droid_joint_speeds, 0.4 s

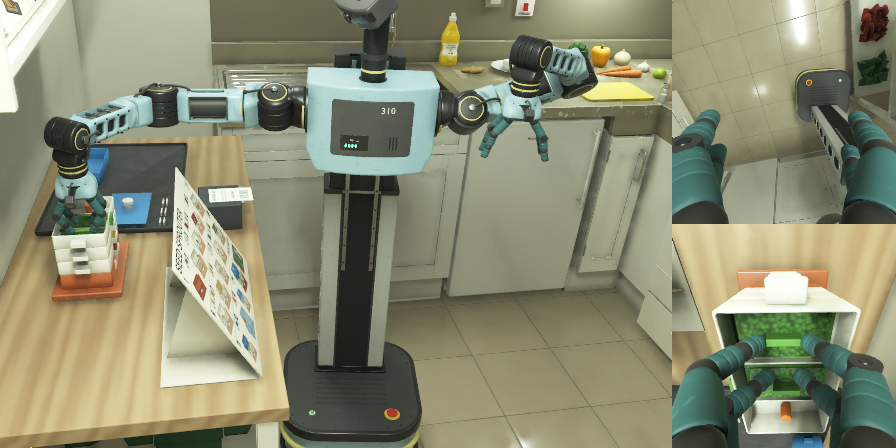R joints 64 90 -58 71 -96 102 -119, 350 -643 157, -12 -3 -99, 16 -99 1, 30, tips 19 -23 131, 19 23 131, -19 17 130, -19 -17 130. L joints 33 110 8 132 -47 107 -50, 260 309 325, 0 0 -100, -8 -100 0, 112, tips 19 66 131, 19 -66 131, -19 -66 131, -19 66 131. Torso joints 703. Base. Camera 1693 -140 927, -87 4 -49, 2 100 4

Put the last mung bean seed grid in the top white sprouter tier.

[0.00, 0.00, 0.00, 0.00, 0.00, 0.00, 0.00, 0.65, 0.000, -0.009, 0.001, 0.000, 0.012, 0.001, 0.000, 0.013, 0.001, 0.000, -0.015, 0.000, 0.00, 0.00, 0.00, 0.00, 0.00, 0.00, 0.00, 0.00, 0.000, 0.000, 0.000, 0.000, 0.000, 0.000, 0.000, 0.000, 0.000, 0.000, 0.000, 0.000, 0.000, 0.000, 0.000, 0.000]
